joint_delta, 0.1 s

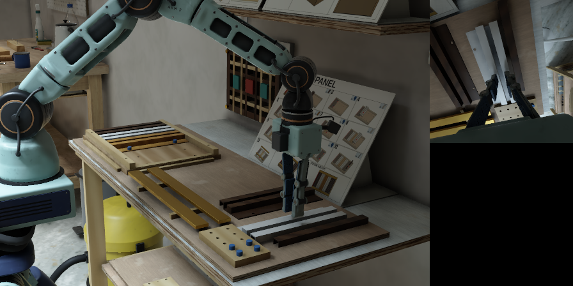R joints 28 43 -14 78 11 60 -43, 497 -354 930, 0 0 -100, -2 -100 0, 21. Torso joints 339. Base. Camera -220 -1288 1418, 47 83 -29, 87 -49 0

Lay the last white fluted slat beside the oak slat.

R502503502518502476496500
